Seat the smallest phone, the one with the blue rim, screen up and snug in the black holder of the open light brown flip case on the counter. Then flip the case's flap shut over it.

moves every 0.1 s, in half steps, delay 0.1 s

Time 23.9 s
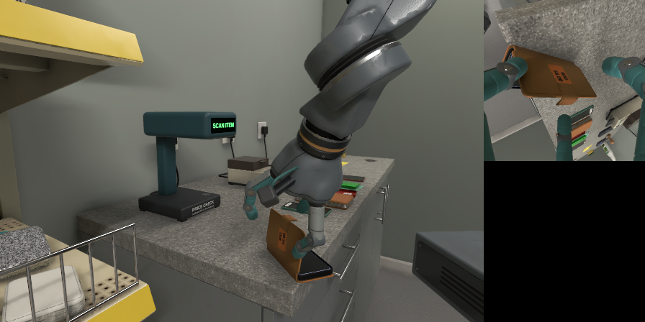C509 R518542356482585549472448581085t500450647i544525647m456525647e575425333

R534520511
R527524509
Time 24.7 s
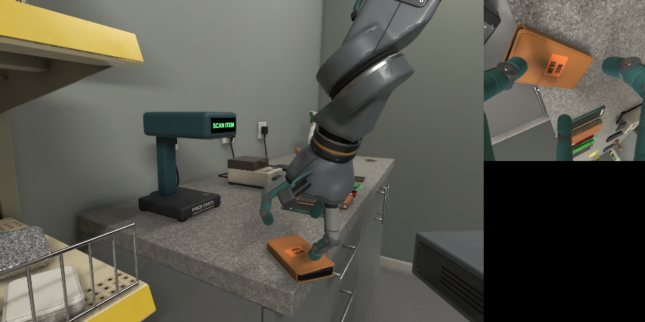C509 R524545364487592538470460587085t500450647i544525647m456525647e577424339

R501506611459500488500
R499518603461500487500
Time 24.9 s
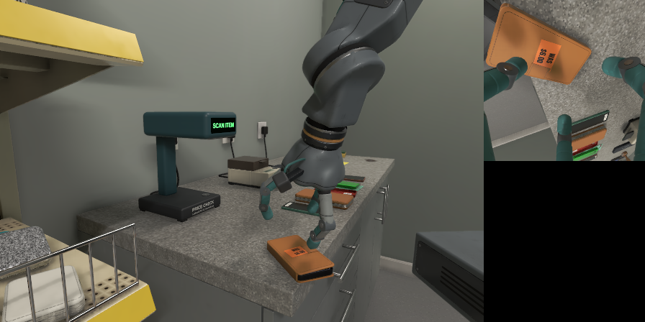C509 R524546370490595530469469590085t500450647i544525647m456525647e578423347

R499530586463500488500
R497536555474498493500
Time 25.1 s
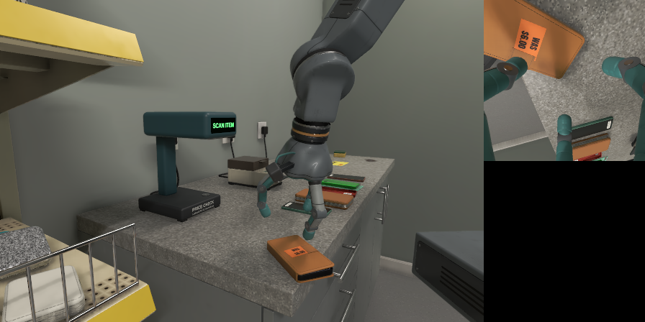C509 R524549379494598517468482593085t500450647i544525647m456525647e576425354

R498538529
R500536511
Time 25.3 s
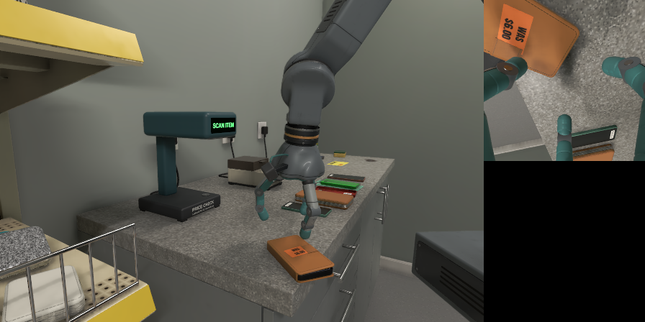C509 R523551381495599514467486593085t500450647i544525647m456525647e574427358

R501532502
R503528501
